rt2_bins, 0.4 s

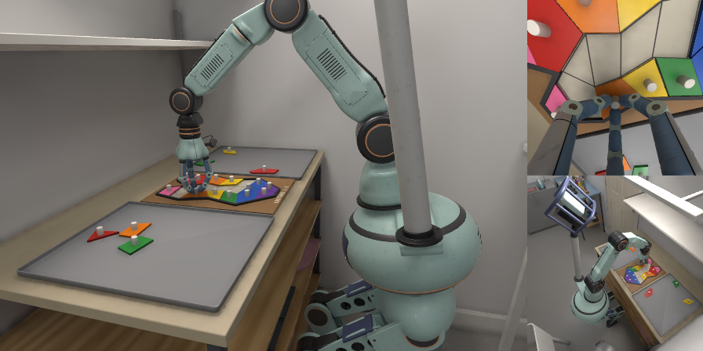R 469 42 41, 0 1 -100, -67 74 1, 14, tips 0 -15 147, 13 8 147, -13 7 147. Base. Camera -13 917 404, 28 -90 -33, -96 -28 -4

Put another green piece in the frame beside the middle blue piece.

0 128 128 150 128 128 128 205 128 124 128 131 130 128 124 130 128 128 128 128
